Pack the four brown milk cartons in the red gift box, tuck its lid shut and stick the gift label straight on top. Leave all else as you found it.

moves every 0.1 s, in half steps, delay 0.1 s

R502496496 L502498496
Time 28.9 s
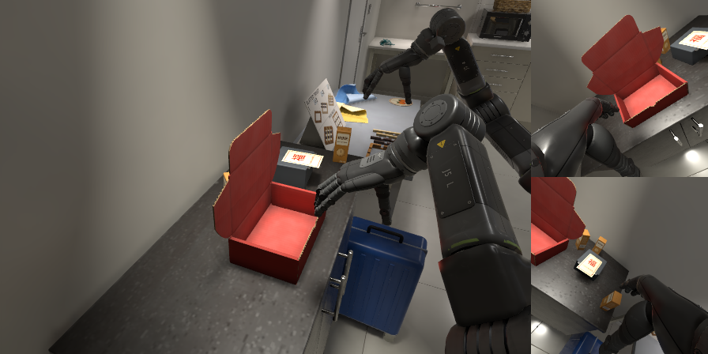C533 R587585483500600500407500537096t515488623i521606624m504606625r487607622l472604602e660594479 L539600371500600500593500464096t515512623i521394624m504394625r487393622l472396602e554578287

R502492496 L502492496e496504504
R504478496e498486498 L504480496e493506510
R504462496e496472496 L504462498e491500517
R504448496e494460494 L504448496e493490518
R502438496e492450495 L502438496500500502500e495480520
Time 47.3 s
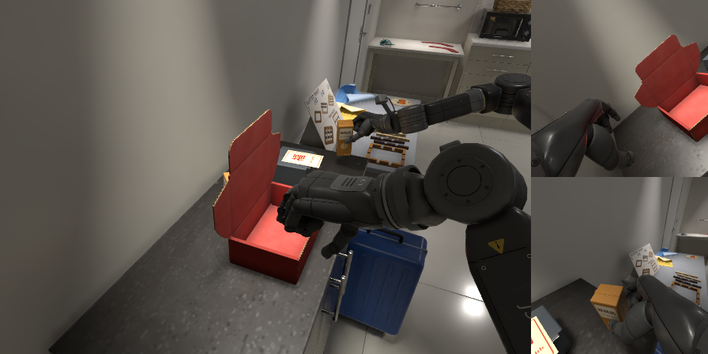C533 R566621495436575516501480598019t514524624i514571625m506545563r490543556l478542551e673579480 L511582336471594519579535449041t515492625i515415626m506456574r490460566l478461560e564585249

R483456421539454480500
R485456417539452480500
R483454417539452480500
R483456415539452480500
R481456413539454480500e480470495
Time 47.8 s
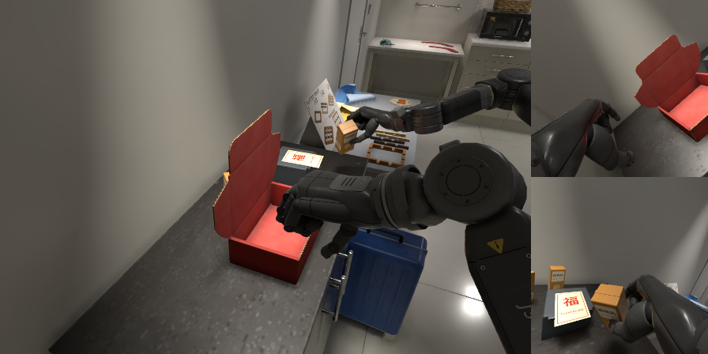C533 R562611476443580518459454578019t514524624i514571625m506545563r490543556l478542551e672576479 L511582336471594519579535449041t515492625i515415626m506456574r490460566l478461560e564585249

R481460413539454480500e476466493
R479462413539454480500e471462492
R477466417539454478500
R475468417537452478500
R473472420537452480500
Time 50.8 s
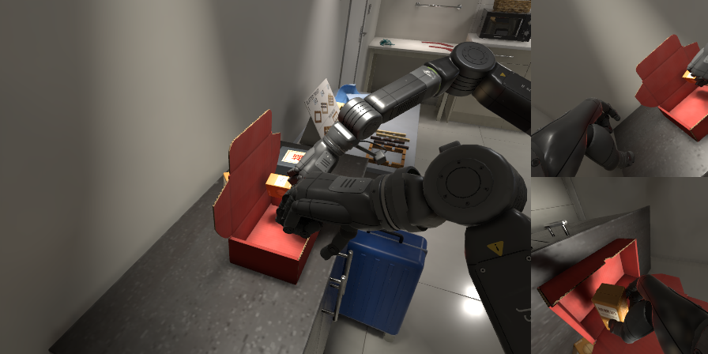C533 R517619418448570549463533413019t515524624i514571625m506545563r490543556l478542551e616555449 L511582335471594519579535449041t515492625i515415626m506456574r490460566l478461560e564585248

hold
R500520502t501525492i505474492
R496542504t500522494i504477494
R496558506t500520495i504479495e484526495
R496554508t500518495i502480495e486524495
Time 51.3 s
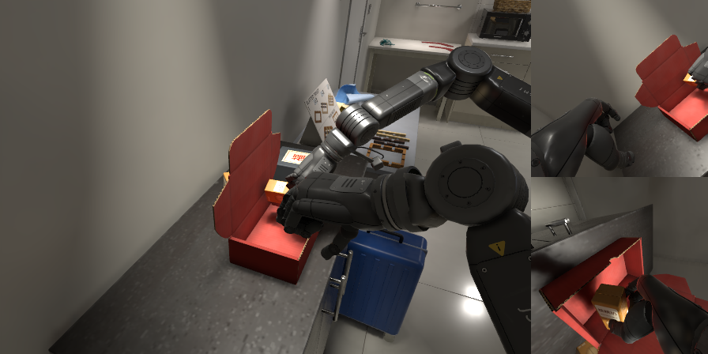C533 R516624419449570549462533413019t514524624i516571625m506545563r490543556l478542551e615557449 L511582335471594519579535449041t515492625i515415626m506456574r490460566l478461560e564585248

R500546508t501517496i502481495e490522499
R503538510i501482495e492520500
R507530510t501516496i501483496
R507528510t502516496
R506524508i502484496
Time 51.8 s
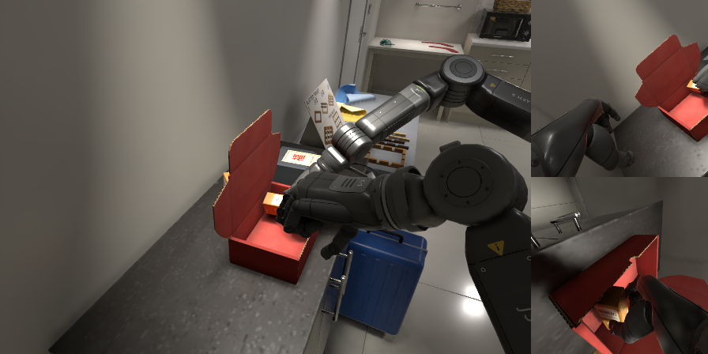C533 R516635421448570549462533413019t514524624i515571625m506545563r490543556l478542551e613562448 L511582336471594519579535449041t515492625i515415626m506456574r490460566l478461560e564585248

R504522506e498522506
R504514502
hold
hold
hold
Rt501511498i501488498
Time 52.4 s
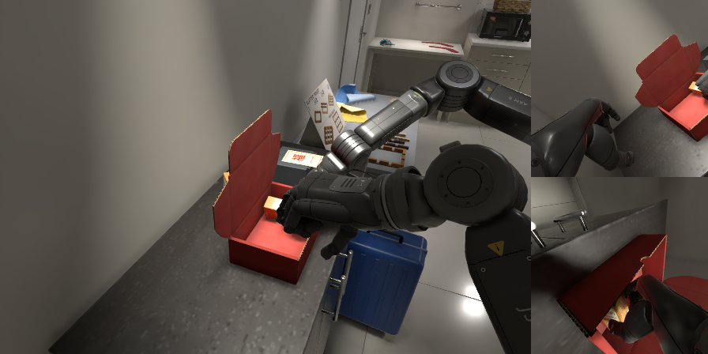C533 R516639421448570549462533413019t514524624i515571625m506545563r490543556l478542551e613565449 L511582336471594519579535449041t515492625i515415626m506456574r490460566l478461560e564585249

Rt500504499i500496499
Rt500499500i500501500
Rt500499500i500501500
Rt500499500i500502500
Rt500498500i500502500
Rt500494500i500505500m500500502r500499501l500499501
Rt500493500m500499506r500497503
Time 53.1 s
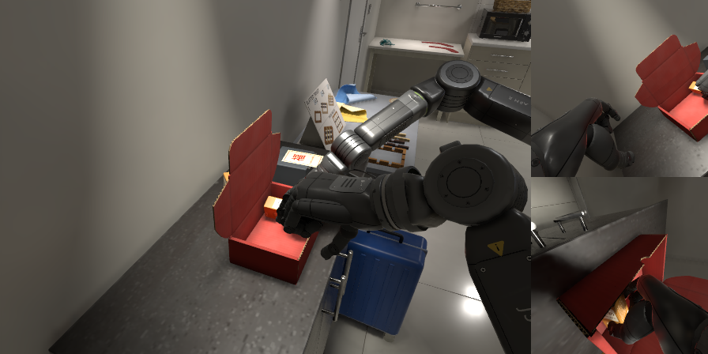C533 R516639421448570549462533413025t514520624i515574625m506545563r490543556l478542551e613565449 L511582336471594519579535449041t515492625i515415626m506456574r490460566l478461560e564585249

Rt501494500r500498506l501498505
Rm500500506l501499503
Rm500500506r500500503l501499506
R502496500t500501500r500500502
R502494500t500502500r500500502l500499504
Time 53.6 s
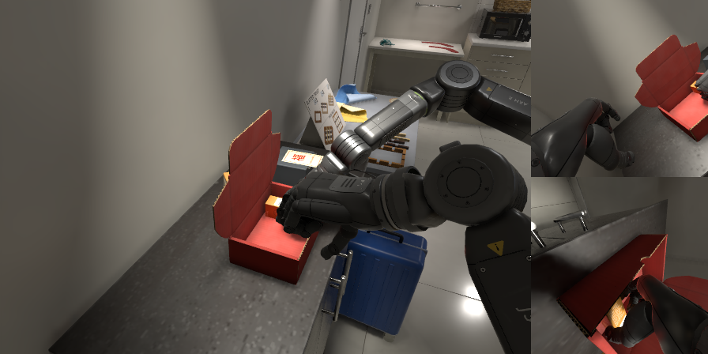C533 R516639421448570549462533413034t516512624i515578625m506544573r490540562l479539557e613565449 L511582336471594519579535449041t515492625i515415626m506456574r490460566l478461560e564585249

R502490500r500500502
R502484500t499503500r500500502
R504474500r500500502
R504464500t499503500
R506450500
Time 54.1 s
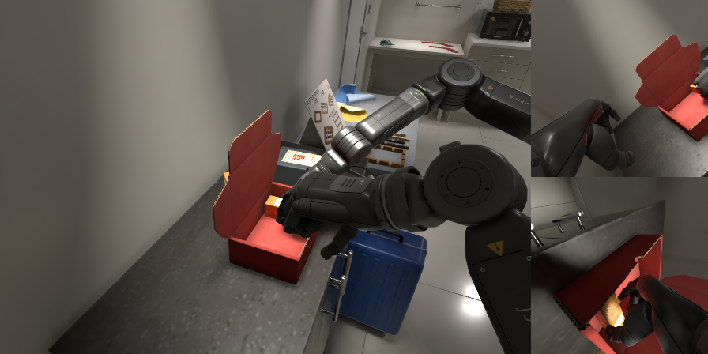C533 R516636421448570549462533413032t515514624i515578625m506544574r490540566l478539560e613564450 L511582336471594519579535449041t515492625i515415626m506456574r490460566l478461560e564585249

R510438499t500501500
R516426495e518462503
R522422497498502500500t500497500i500503500e522462507
R529428514486512499500t500494500i500506500e535468520
R536438538470522500500t500494500
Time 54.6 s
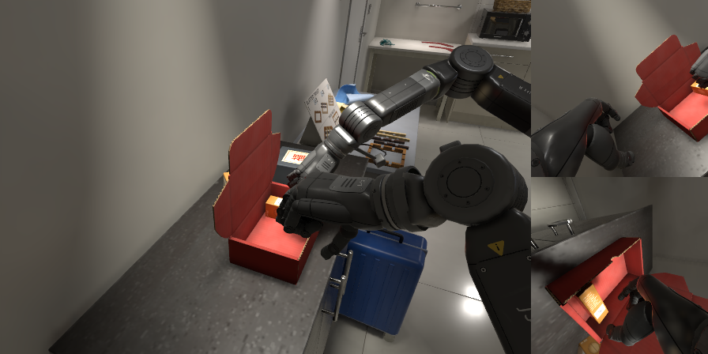C533 R519620420449571549462532413032t515514625i515580625m506544574r490540566l478539560e617557451 L511582335471594519579535449041t515492625i515415626m506456574r490460566l478461560e564585248

R544436563456534501500
R553430575446542499500
R557422581442546500500e586502559
R559420581442546500500e587502551
R559420579442546500500e587506545
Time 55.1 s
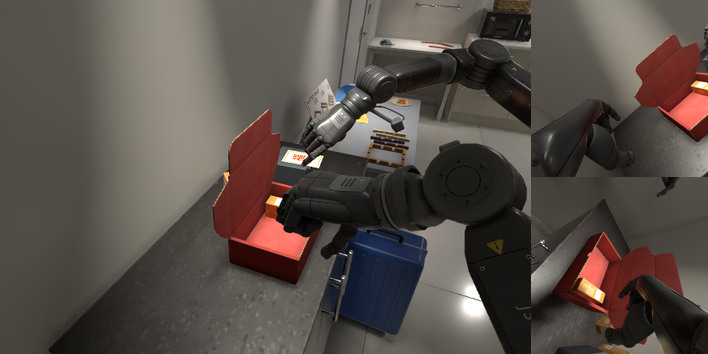C533 R531604436461587530435498424039t515510624i515584625m506544574r490540566l478539560e634556464 L511582336471594519579535449041t515492625i515415626m506456574r490460566l478461560e564585249

R559424579442544498500e585510539
R557424579442544500500
R555428577444542499500
R548440561454536499500
R537456546466526498500
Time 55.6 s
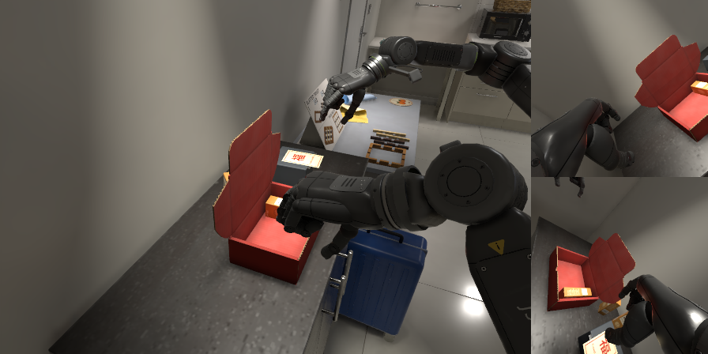C533 R544586453467594498413469461039t515510624i515584625m506544574r490540566l478539560e655558473 L511582336471594519579535449041t515492625i515415626m506456574r490460566l478461560e564585248

R519474523482514499500
R506488508494506500500
hold
hold
hold
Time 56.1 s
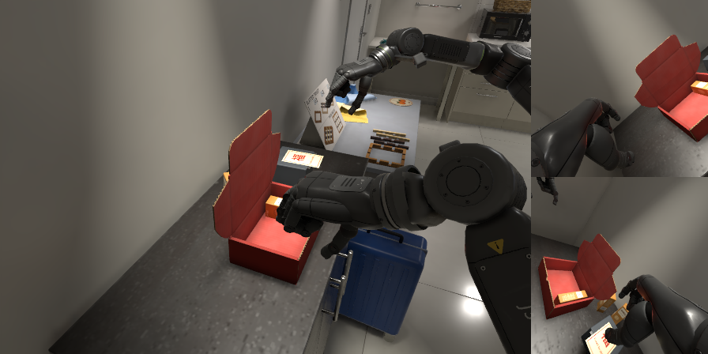C533 R548582458467594490410466473039t515510624i515584625m506544574r490540566l478539560e661559475 L511582336471594519579535449041t515492625i515415626m506456574r490460566l478461560e564585249

hold
hold
R504498498
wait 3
B503498503
B511491513
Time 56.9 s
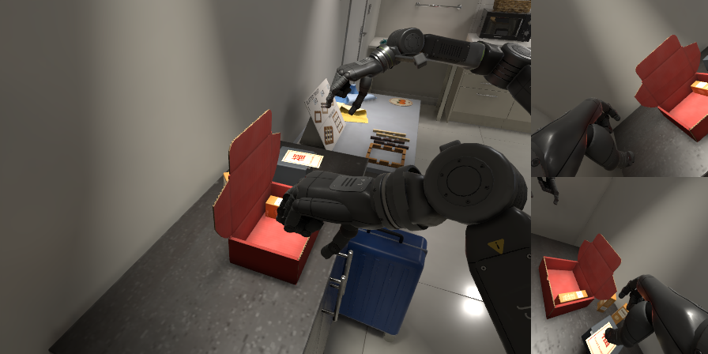C533 R548582457467594490410466473039t515510624i515584625m506544574r490540566l478539560e661559475 L511582336471594519579535449041t515492625i515415626m506456574r490460566l478461560e564585248

B522482527
B533474541
B541468550
B547464556
B549462558
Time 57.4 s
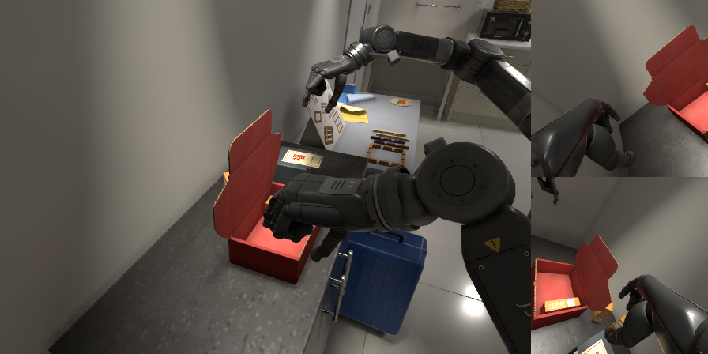C533 R528582458468594487414465464039t515510624i515584625m506544574r490540566l478539560e638560489 L505582334469594516584535458041t515492625i515415626m506456574r490460566l478461560e566585254

B545465555
B539470547
B531476538
B520484525
B508493511
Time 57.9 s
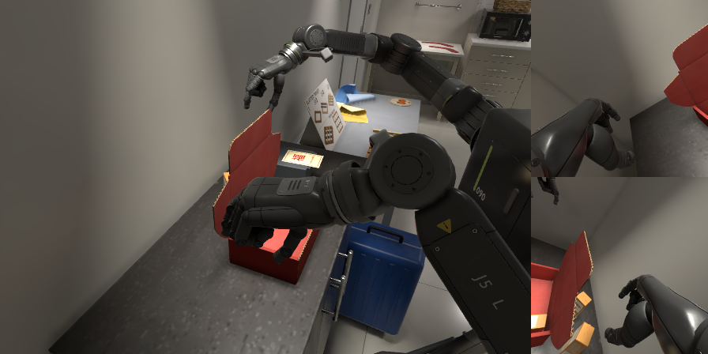C533 R492583457472594481422466448039t515510624i515584625m506544574r490540566l478539560e596559507 L493582331467594509590534474041t515492625i515415626m506456574r490460566l478461560e570585261

hold
hold
hold
hold
hold
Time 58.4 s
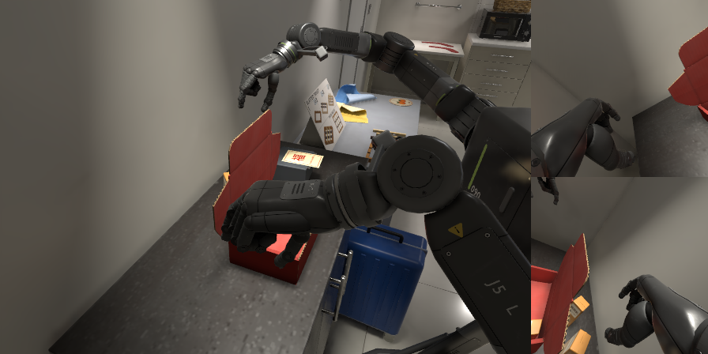C533 R491581456471594481423465446039t515510624i515584625m506544574r490540566l478539560e592559508 L494581329466594509590535476041t515492625i515415626m506456574r490460566l478461560e570585262

hold
hold
hold
hold
hold
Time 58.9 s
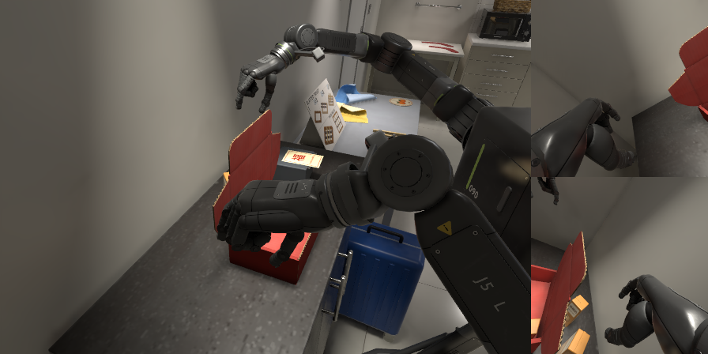C533 R490582456472594481423466447039t515510624i515584625m506544574r490540566l478539560e592559508 L493582329467594509591534476041t515492625i515415626m506456574r490460566l478461560e570585263

R499516520487512491500t500499500i500501500
R496538540473524482500
R498562560460534472500i500501500
R500574566454538469500
R502582570452542465500
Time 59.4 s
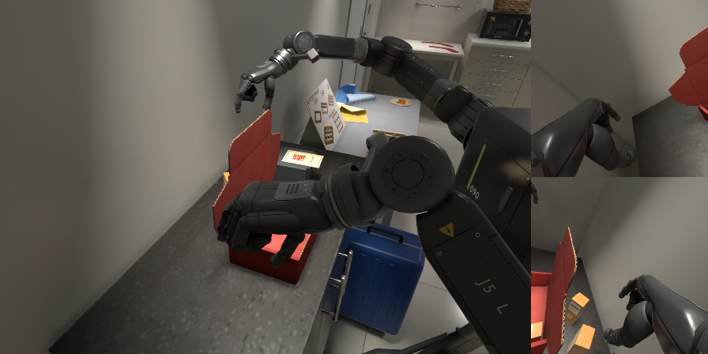C533 R489589462478593470413467462041t515509624i515585625m506544574r490540566l478539560e594563510 L493582329467594509591535476041t515492625i515415626m506456574r490460566l478461560e570585263

R498582570452542465500e513534513
R492578569452542467500e504528508
R488572567454542469500
R489558557460536472500
R491540545471526480500
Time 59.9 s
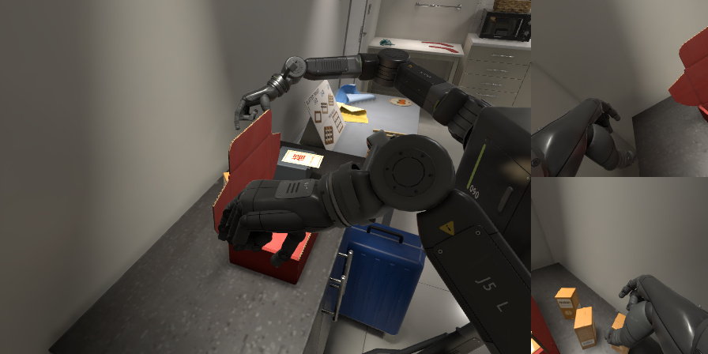C533 R488608478487579439401488506041t515508624i515585625m506544574r490540566l478539560e596572513 L493582329467594509591535476041t515492625i515415626m506456574r490460566l478461560e570585263

R495520524483514489500
hold
hold
hold
hold
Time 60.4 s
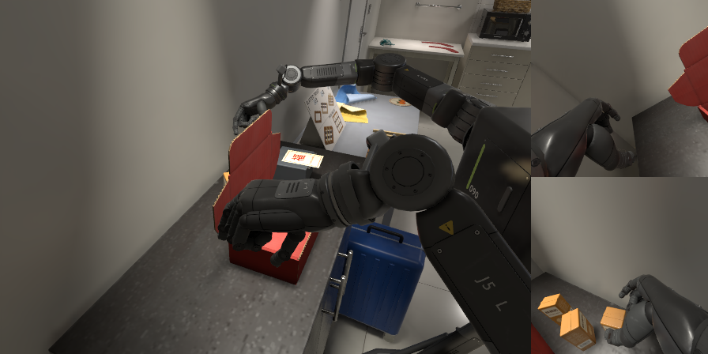C533 R487614484487570430402500519041t515508624i515585625m506544574r490540566l478539560e595575513 L493582329467594509591535476041t515492625i515415626m506456574r490460566l478461560e570585263

hold
R500496498
hold
hold
hold
R504526496t500502500i500497500
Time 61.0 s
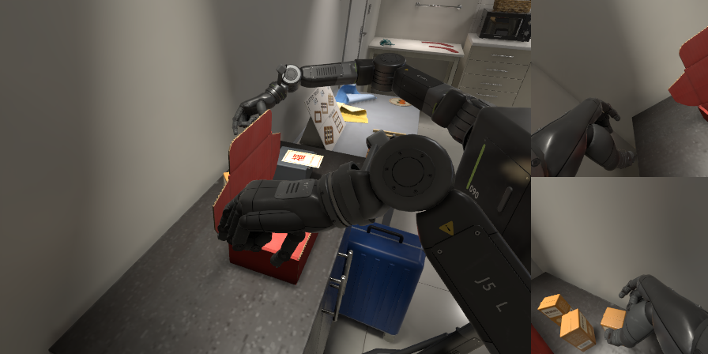C533 R486613484487571431402500519041t515508624i515585625m506544574r490540566l478539560e595575513 L493582329467594509591535476041t515492625i515415626m506456574r490460566l478461560e570585263

R504554496t500507500i500493500m500500499r500500499l501501498
R504570498t500501500i499500500m500500501r500500501l501500500
R502562500t500498500i500503500m500500501
R502556498r500500501l500500501
R502546498
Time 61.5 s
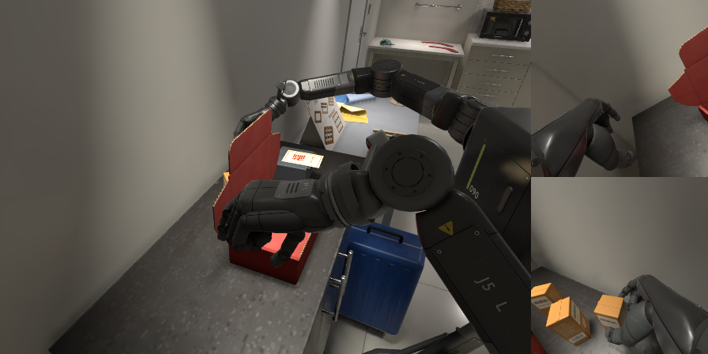C533 R486626483487571430402500518039t515510625i515584625m506544574r490540566l479539560e594580513 L493582329467594509591535476041t515492625i515415626m506456574r490460566l478461560e570585263

R502528498
R502508498500500500500
hold
Rt500503500i500498500
Rt500505500i500495500
hold
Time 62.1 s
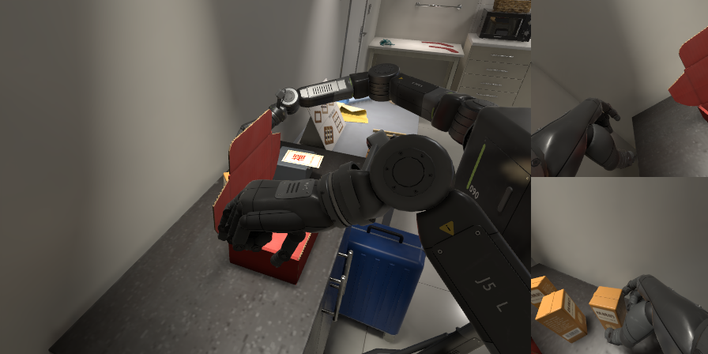C533 R486632483487571430402500518038t515510625i515583625m506544575r490540567l479539560e593583513 L493582329467594509591535476041t515492625i515415626m506456574r490460566l478461560e570585263

Rt500504500i500495500
Rt500503500i500495500
Rt500503500i500495500
Rt501504500i500495500
Rt501504500i500495500
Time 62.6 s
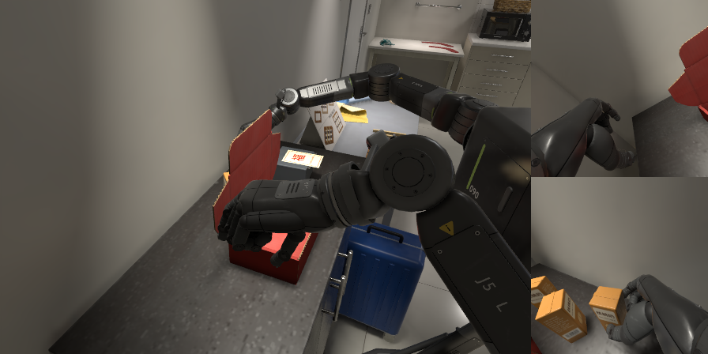C533 R486632483487571430402500518028t515516625i515575626m506544575r490540567l479539560e593583513 L493582329467594509591535476041t515492625i515415626m506456574r490460566l478461560e570585263

Rt500504500i500495500
Rt500500499i500495500
Rt500499500i500494500
Ri500494500
Rt500507499i500494498m500500499r500500499
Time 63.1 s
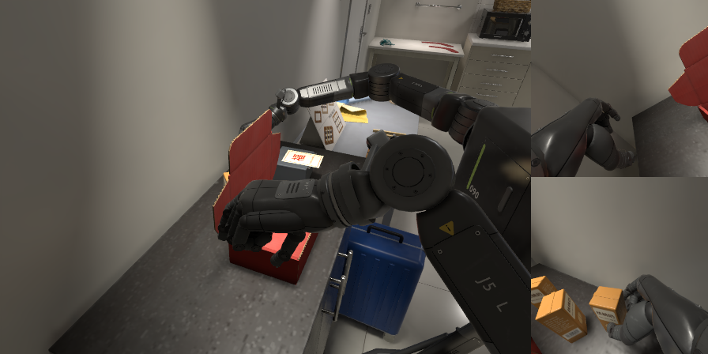C533 R486632483487571430402500518024t515517624i515569626m506544574r490540567l479539560e593583513 L493582329467594509591535476041t515492625i515415626m506456574r490460566l478461560e570585263

Rt501519496i502485495m500500497r500500497l500500498
Rt503529493i504476491
Rt502529492i504474490m500500497r500500497l501500497
Rt502529492i504473490m500500497r500500497
Rm500500497r500500497l501501497
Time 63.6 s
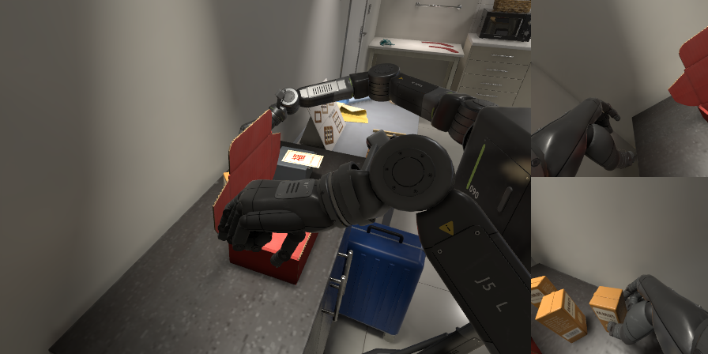C533 R486632483487571430402500518020t515520624i515567625m506544571r490540563l479539557e593583513 L493582329467594509591535476041t515492625i515415626m506456574r490460566l478461560e570585263

R502498500m500500497r500500497
Rm500500497r500500497l500500498
Rm500500497r500501497l500500498
hold
R504482498m500500497r500501498l500501498
R508454498502498500500
R518420497508494504500
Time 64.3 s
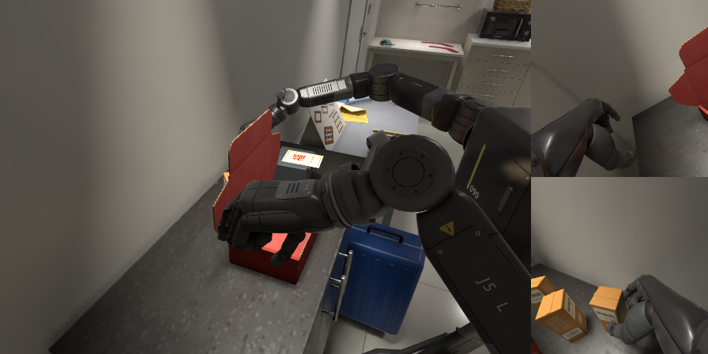C533 R487631483487571431402500518020t514520624i515567625m507544565r491541558l479540553e593582513 L493582329467594509591535476041t515492625i515415626m506456574r490460566l478461560e570585263

R534394496514486505500m500501499r499501499l500501499
R550382491521482509500
R557376484527478508500
R565380476531476510500t504529492r500502499
R568386470535472510500
